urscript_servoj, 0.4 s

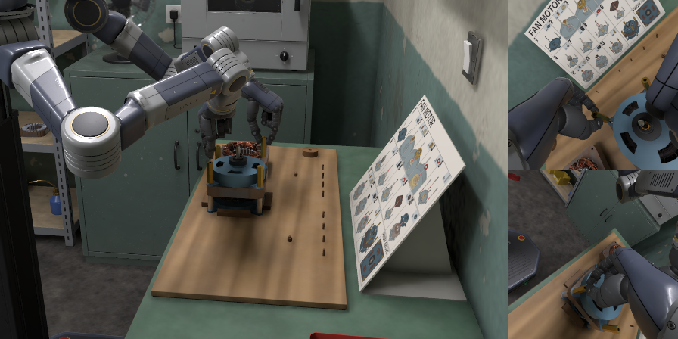R joints 34 67 -75 86 98 -85 -62, 436 -53 157, 0 1 -100, -35 94 0, 0, tips 15 42 122, 18 53 123, 7 45 63, -10 43 57, -22 41 52. L joints 22 52 -61 95 25 -87 38, 546 57 155, 0 0 -100, -99 17 0, 0, tips 16 -36 124, 16 -58 125, 6 -45 63, -10 -42 56, -22 -41 51. Torso joints 644. Base. Camera 658 -1272 643, -9 92 -39, 99 11 2
servoj([0.5873, 1.1713, -1.3061, 1.4966, 1.7179, -1.4782, -1.0878]) # right
rq_move(255) # right
set_thumb([0.015, 0.042, 0.122]) # right
set_index([0.018, 0.053, 0.123]) # right
set_middle([0.007, 0.045, 0.063]) # right
set_ring([-0.010, 0.043, 0.057]) # right
set_little([-0.022, 0.041, 0.052]) # right
servoj([0.3854, 0.9022, -1.0629, 1.6597, 0.4376, -1.5208, 0.6697]) # left
rq_move(254) # left
set_thumb([0.016, -0.036, 0.124]) # left
set_index([0.016, -0.058, 0.125]) # left
set_middle([0.006, -0.045, 0.063]) # left
set_ring([-0.010, -0.042, 0.056]) # left
set_little([-0.022, -0.041, 0.051]) # left
set_torso([0.644])
set_base([0.000, 0.000, 0.0000])

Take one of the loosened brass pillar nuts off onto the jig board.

servoj([0.6291, 1.1519, -1.3111, 1.5605, 1.6650, -1.4199, -0.9545]) # right
rq_move(243) # right
set_thumb([0.015, 0.031, 0.124]) # right
set_index([0.015, 0.062, 0.126]) # right
set_middle([0.006, 0.044, 0.075]) # right
set_ring([-0.010, 0.040, 0.066]) # right
set_little([-0.021, 0.039, 0.059]) # right
servoj([0.3848, 0.9026, -1.0630, 1.6605, 0.4376, -1.5223, 0.6702]) # left
rq_move(255) # left
set_thumb([0.017, -0.052, 0.118]) # left
set_index([0.019, -0.042, 0.119]) # left
set_ring([-0.010, -0.041, 0.056]) # left
set_little([-0.021, -0.041, 0.051]) # left
set_base([0.000, 0.000, -0.0001])
